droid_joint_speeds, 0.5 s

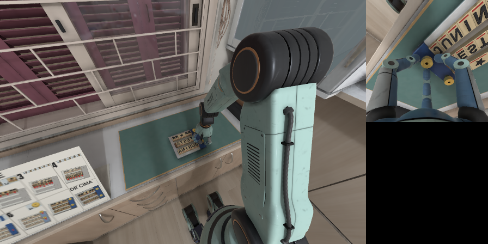R joints 12 18 121 5 30 -33, 372 -84 60, 0 1 -100, 96 29 1, 36, tips 0 -26 147, 23 13 147, -23 12 147. Torso joints 188. Base. Camera 49 179 685, 60 -26 -75, -40 -92 0

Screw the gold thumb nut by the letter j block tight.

[-0.01, 0.00, 0.00, -0.03, 0.00, -2.21, 0.74, 0.000, 0.000, 0.000, 0.000, 0.000, 0.000, 0.000, 0.000, 0.000, 0.000, 0.000, 0.000, 0.000]
